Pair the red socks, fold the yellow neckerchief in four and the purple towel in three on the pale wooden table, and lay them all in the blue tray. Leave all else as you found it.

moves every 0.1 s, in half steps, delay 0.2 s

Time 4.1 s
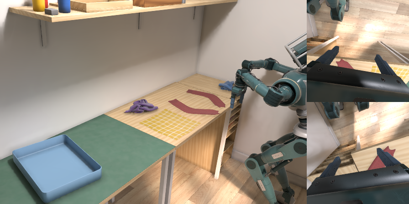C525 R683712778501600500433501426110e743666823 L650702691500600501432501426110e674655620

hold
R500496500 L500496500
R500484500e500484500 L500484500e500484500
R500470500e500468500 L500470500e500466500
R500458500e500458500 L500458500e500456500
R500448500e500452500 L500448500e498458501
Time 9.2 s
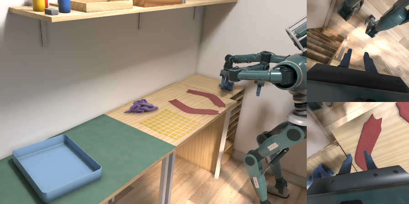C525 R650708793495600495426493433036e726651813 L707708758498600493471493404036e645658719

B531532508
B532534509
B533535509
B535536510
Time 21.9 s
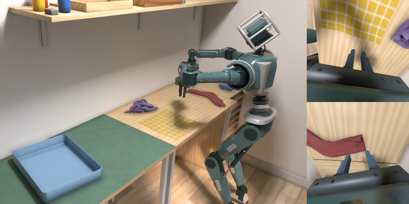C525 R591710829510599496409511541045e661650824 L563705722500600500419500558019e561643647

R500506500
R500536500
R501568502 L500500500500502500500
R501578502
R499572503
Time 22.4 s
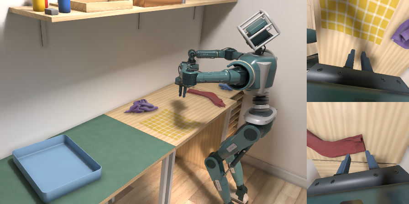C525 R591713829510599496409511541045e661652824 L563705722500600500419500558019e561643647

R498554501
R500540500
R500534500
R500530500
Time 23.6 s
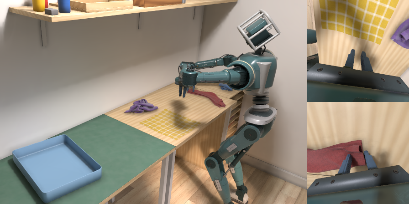C525 R593738829509599496409510540034e661663821 L563705722500600500419500559019e561643647

R508502498499500498491
R504502498500500500490
R500502500500500500494
R501500502501500502494
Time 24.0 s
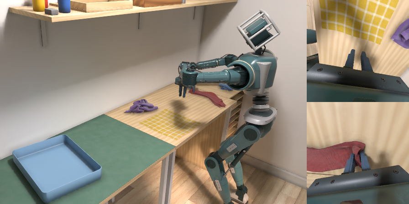C525 R596738827510599496409511540013e663663823 L563705722500600500419500559019e561643647

R504480498504500507494
R509460496506500513494
R509454496504500513500
R507462496503500510500
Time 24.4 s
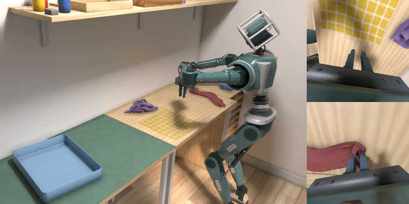C525 R597736827508600497409508540012e666662825 L563705722500600500419500559019e561643647

R504480498
hold
R498500501500500500500
R498500501500500500490
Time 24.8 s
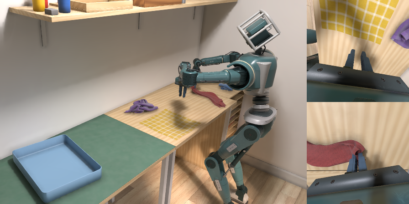C525 R598728826500600500409500540006e673659829 L563705722500600500419500559019e561643647

hold
hold
hold
hold
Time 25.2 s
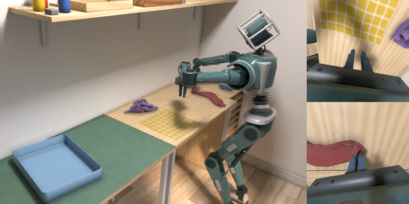C525 R598728827500600500409500540005e672659829 L563705722500600500419500559019e561643647

R523470480505512506500
R549440458511522513500
R565424446512528516500
R571418441511532517500 L500500500
R571414441512532516500
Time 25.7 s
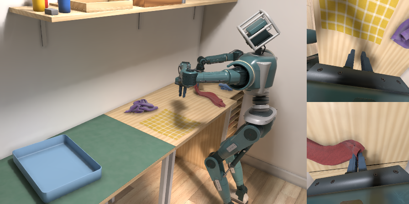C525 R605720821494600505414492550005e680656832 L563705722500600500419500559019e561643647

R574420437512534516500
R575448425514536515500
R574484415516540514500
R564530413517538512500
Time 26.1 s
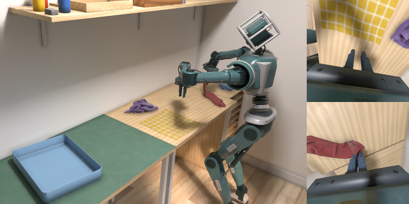C525 R621702807483597518431476568005e694649836 L563705722500600500419500559019e561643647

R554564415516534510500
R549578414513534509500e405556466
R548580412513534509500e381538453
R543572423512530507500e380524441
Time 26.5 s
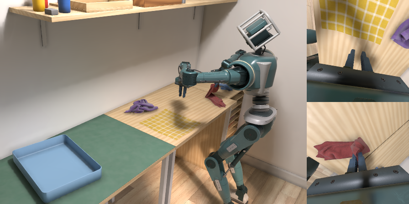C525 R635711788482592535454461580005e686655834 L563705722500600500419500559019e561643647

R537564435510524506500e394522434
R528550448506518504500e420520441
R517538463503510501500e446514453
R512534470500504500500e460506464
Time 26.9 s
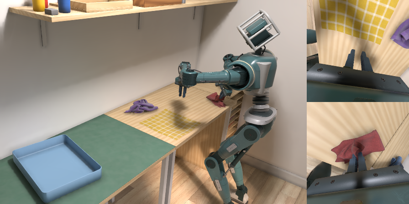C525 R644726772485587547472451582005e661662822 L563705722500600500419500559019e561643647

R508530476e467500469
R505518487e482500482
Re496500495
R500500500
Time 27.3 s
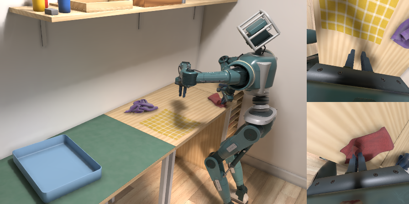C525 R646733766486586548475450583005e651664813 L563705722500600500419500559019e561643647

hold
R500500500500502500519
R499498503
R498496505e496484500
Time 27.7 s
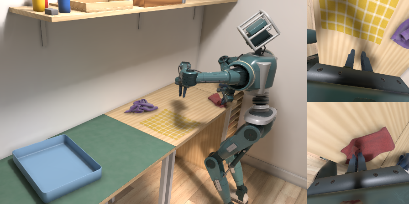C525 R646733766486587548475450583006e650664812 L563705722500600500419500559019e561643647

R502494495495500498500e488472499
R507490474487500497500e489478501
R511486463482500495500e497492499
R511482463479498494500
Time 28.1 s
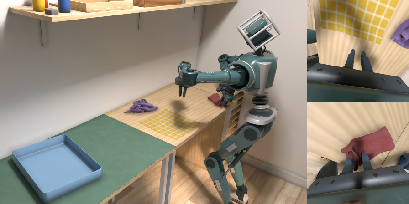C525 R646732765487588545475453585024e649661812 L563705722500600500419500559019e561643647

R503462474474498493500 L499500503
R495434494469498491510 L498500505500500500515
R470436526473496491500 L494502519500502500500
R439460557481492494500 L488504535499504498500
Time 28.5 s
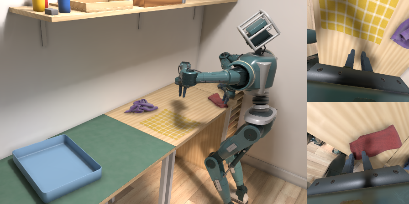C525 R648725758491595529472470591024e651658815 L563705723500600500419500559020e561643647

R419482575487490497500 L484504544499506498500
R415490582492488497500 L484504545499506498500e491494549
R413492583494486496500 L484504548499506498500
R415492582494486496500 L481504547499508498500
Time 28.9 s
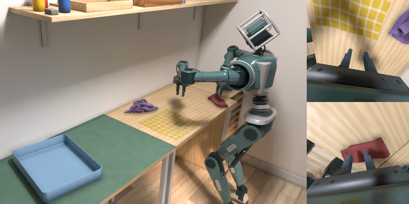C525 R634717771495599515466484593034e667646828 L560706730501600499421501561034e559644654

R416492583492486497500 L481508552499508498500
R418492583492486497500e504492503 L481508556499508498500
R423490584492482497500e494492496 L476506565499508498500
R425486588491478495500 L469508578499510498500
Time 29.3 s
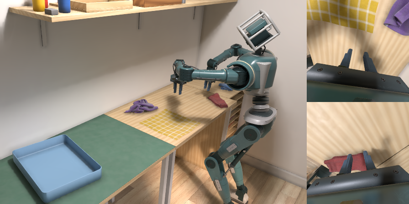C525 R615715790497600508456491590034e674643832 L556707742503600498425503566034e558644666

R440486583488478493500 L469510587497512499500
R456486573488476493500 L469510591496514497500
R470488557490478494500 L472508578499512498500
R481492538493484495500 L479506557499508498500
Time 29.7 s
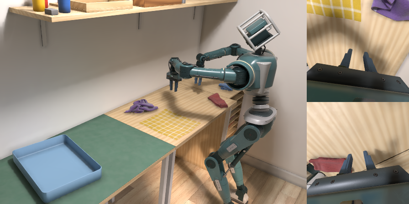C525 R600712808501600499443502582034e671643830 L549709759504600496431506572034e560646685

R491494522496490497500 L486504536500504500500
R497498508
hold
hold
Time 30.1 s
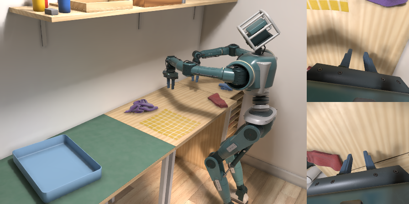C525 R597710815505600494434507575034e668643829 L545710771505600494435508575034e567648702

hold
B500501500
B500504502
R500500500 B500508503
B500512505
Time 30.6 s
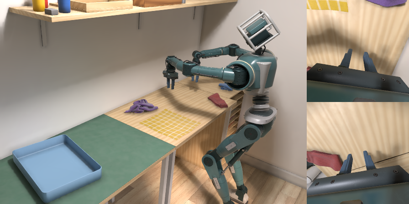C525 R596710815504600494434507575034e668643829 L545710770504600495435507575034e566648702

B500516506
B500520507
B500523508
B500526510
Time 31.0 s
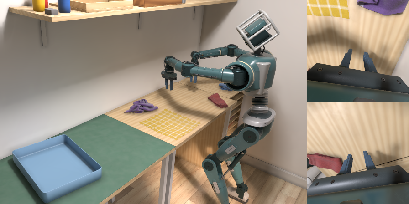C525 R592710810504600495433507574034e663643825 L542710764504600495433507574034e564648696

B500529511
B500532512
B500533513
B500535513
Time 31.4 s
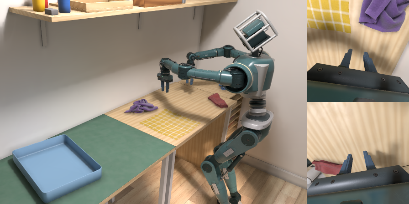C525 R582710798505600495431507572034e653643815 L533710751505600495431507572034e557648684

B500536513
B500537514
B500537515
B500537514
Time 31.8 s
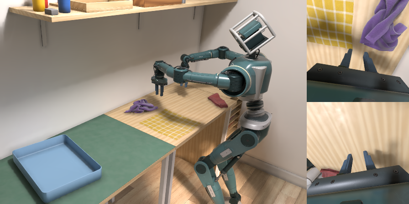C525 R570710782505600495429507570034e640643801 L522710732505600495428507570034e549648666

B500537514
B500536513
B501534513
B501532512
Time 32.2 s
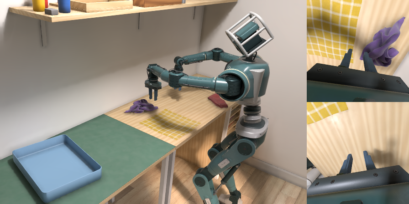C525 R557710763505600495425507566034e626643786 L512710712505600495425507566034e541648647

B500530511
B500528511
R500500500 L500500500 B500525510
B500522508
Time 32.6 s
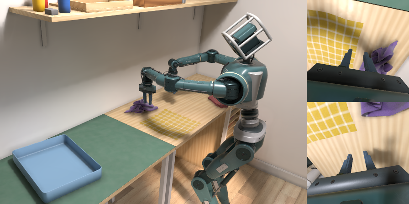C525 R546710747505600495423507563034e614643772 L503710694505600496423507563034e535648630

B500519507
B500515506
B500511504
B500506502
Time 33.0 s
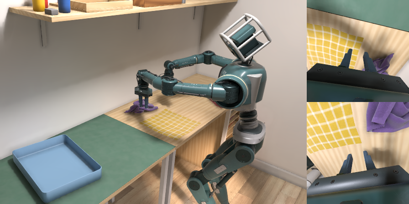C525 R539710735505600496421507561034e607643762 L497710681505600496421507561034e531648618

hold
hold
R500536500 L500536504
R499572498500502500500 L498572505500502500500
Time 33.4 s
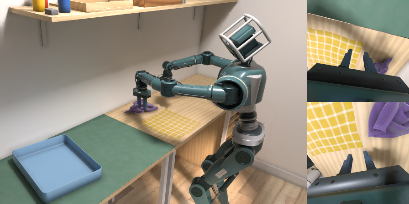C525 R537710731505600496421507561034e604643759 L496710677505600496421507561034e530648614

R498584496 L498584505
R499574498500502500500 L498576505500502500500
R499556498 L500556504
R500540500 L498540501
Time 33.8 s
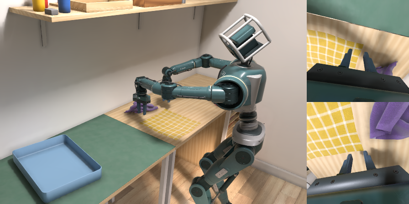C525 R537723731506600495421507561034e603650757 L495722678506600496421507561034e532654618

R500534500 L500534500
R498530501 L500532500
R500532500 L501530502
R502528499500502500500 L502528499
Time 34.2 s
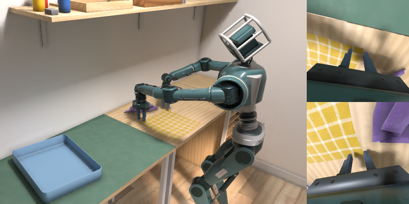C525 R537733731506600495422507562034e602655756 L495733679506600496422507562034e534660621

R506516495 L505516496
R511506490500500500466 L509508491500500500466
R515506486 L514508487e489494474
R517504485 L519508484
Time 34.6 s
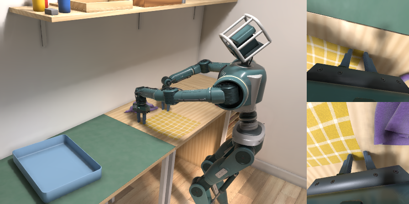C525 R537738731505600496422507563034e602657755 L496737679505600496422506562035e535663622

R514504488
L508506494
hold
R503500501500500500500 L501502497
